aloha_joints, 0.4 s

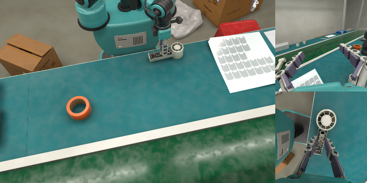R joints -47 15 138 3 87 -47, 310 136 812, 0 7 -100, 100 6 0, 28. L joints 73 3 136 86 101 95, 358 390 1067, 88 -48 -7, -47 -88 11, 116. Torso joints 22. Camera 1051 -67 1714, -51 4 -86, 16 99 -4
[1.269, 0.060, 2.376, 1.499, 1.767, 1.662, 1.00, -0.812, 0.253, 2.414, 0.051, 1.521, -0.821, 0.24, 0.022]

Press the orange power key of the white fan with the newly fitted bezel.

[1.269, 0.061, 2.376, 1.499, 1.767, 1.662, 1.00, -0.788, 0.217, 2.406, 0.052, 1.522, -0.845, 0.24, 0.022]
